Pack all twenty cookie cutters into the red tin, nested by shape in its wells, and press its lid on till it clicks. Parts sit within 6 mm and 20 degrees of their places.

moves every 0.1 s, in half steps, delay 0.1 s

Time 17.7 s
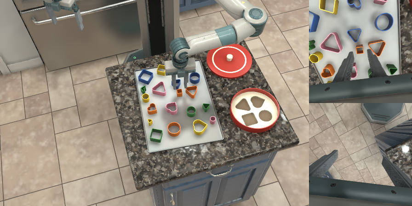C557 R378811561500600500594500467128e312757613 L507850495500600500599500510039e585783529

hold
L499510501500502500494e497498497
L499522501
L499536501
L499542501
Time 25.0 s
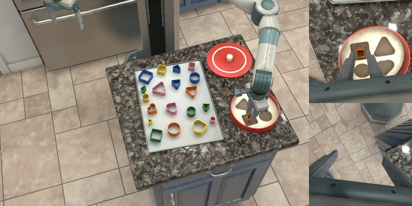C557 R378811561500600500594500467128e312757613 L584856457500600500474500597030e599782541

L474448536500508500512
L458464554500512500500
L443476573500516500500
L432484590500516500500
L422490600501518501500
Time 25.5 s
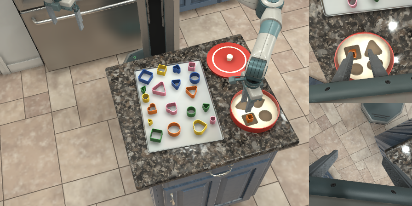C557 R378811561500600500594500467128e312757613 L578847464500600499480501598042e604779546

L418494604501518501500
L417496606501518501500
L417498609503518500500
L417498609503518500500
L417498609503518503500
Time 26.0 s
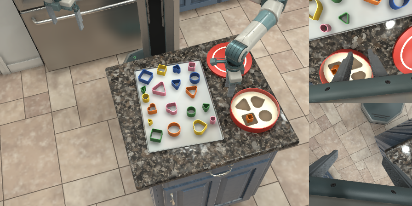C557 R378811561500600500594500467128e312757613 L560846487501600499493501600042e610778555

L415498607503518503500
L415498607501516501500
L415500607501516501500e496498493
L418500607501518501500e491498489
L418504607503518500500e487498479
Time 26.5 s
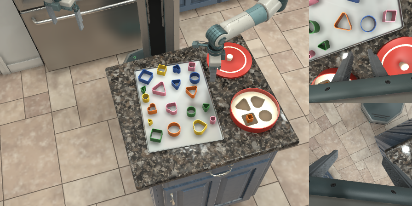C557 R378811561500600500594500467128e312757613 L545846506501600499504501600042e612778558

L417510609503518500500e483508472
L421522602501518501500e473514465
L429534590503516503500
L444538571503514503500
L460538553
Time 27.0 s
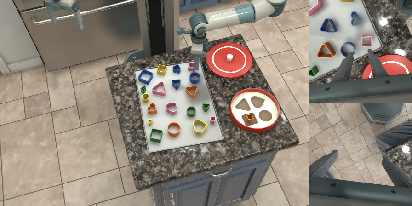C557 R378811561500600500594500467128e312757613 L528850528500600499518501598042e609779553

L476528533501506501500
L488516519
L494506509500502500500
hold
hold
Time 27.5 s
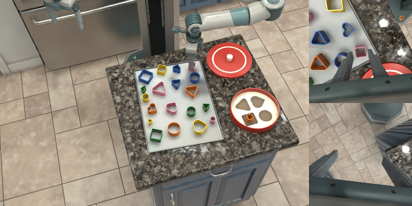C557 R378811561500600500594500467128e312757613 L523855533500600500521500598042e606782550

hold
hold
hold
L501500501
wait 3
L500508503500498500500
L500518503
L500526503
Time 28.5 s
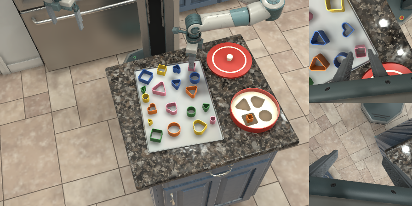C557 R378811561500600500594500467128e312757613 L524856533500600500521500598042e606782550

L500530503
L500526503
L500518503
hold
L500504503
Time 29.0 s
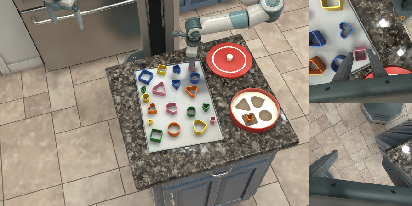C557 R378811561500600500594500467128e312757613 L524861533500600500521500598042e606784550

L500500503
L500500503500500500490
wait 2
L500500503500500500497
hold
L500500503500500500496
L500500503500500500504
hold
L500498503
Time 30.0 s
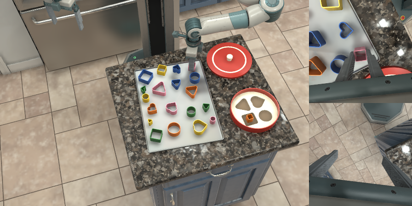C557 R378811561500600500594500467128e312757613 L524862533500600500521500598032e606785550

L500494503
L500484503
L499454501
L500426500
L507424490500496500500
L519440477500492500500
